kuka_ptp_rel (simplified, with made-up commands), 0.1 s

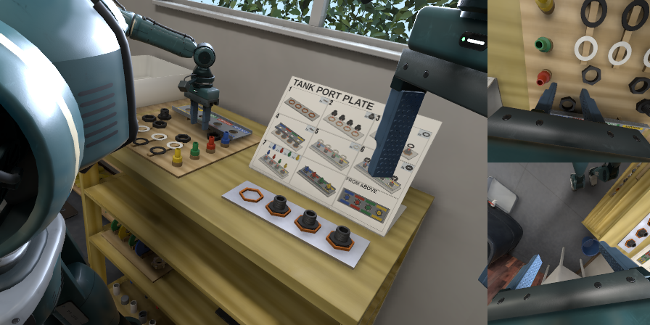R joints -17 132 36 106 -49 89 -145, 383 -291 1226, 0 0 -100, 0 100 0, 110. L joints 70 98 -86 103 89 -74 38, 318 539 944, 1 1 -100, -55 83 0, 45. Torso joints 448. Base. Camera 198 -449 1341, 24 85 -46, 97 -20 13

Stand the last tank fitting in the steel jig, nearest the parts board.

L: PTP_REL {A1 -0.53, A2 1.26, A3 -0.08, A4 -2.93, A5 0.96, A6 0.26, A7 -3.73}
